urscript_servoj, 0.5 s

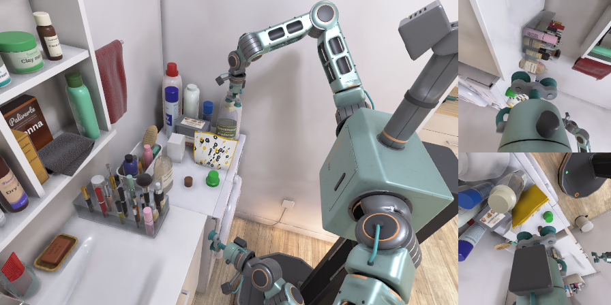R joints 146 32 24 103 54 -38 81, 516 -350 1177, -1 -2 -100, -91 42 0, 40. L joints 49 66 68 138 -54 31 -54, 438 198 1018, 87 -42 -26, 24 -11 97, 40. Torso joints 792. Camera 386 598 1736, 9 -75 -66, -97 -23 13
servoj([2.5460, 0.5525, 0.4270, 1.7971, 0.9440, -0.6555, 1.4107]) # right
rq_move(0) # right
servoj([0.8552, 1.1447, 1.1937, 2.4151, -0.9370, 0.5423, -0.9355]) # left
rq_move(0) # left
set_torso([0.792])

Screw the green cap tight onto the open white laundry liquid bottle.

servoj([2.3259, 0.3812, 0.5693, 1.9166, 0.7674, -0.4533, 1.3716]) # right
servoj([0.8557, 1.1456, 1.1930, 2.4125, -0.9347, 0.5398, -0.9315]) # left
